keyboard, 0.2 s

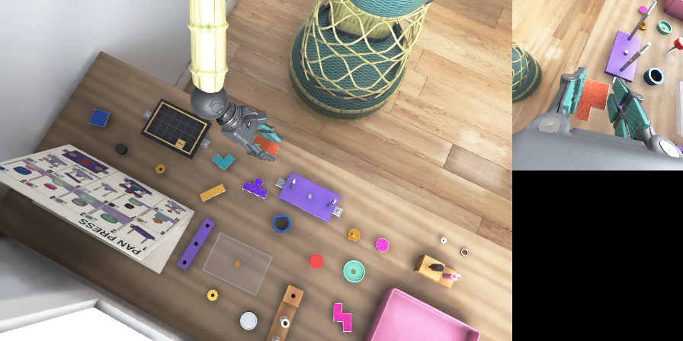R 34 1035 302, 61 75 -25, -38 0 -92, 46. Camera 1933, 0 98 22, 100 0 0

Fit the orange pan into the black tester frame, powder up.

> a13 r5 w2 e8 x9
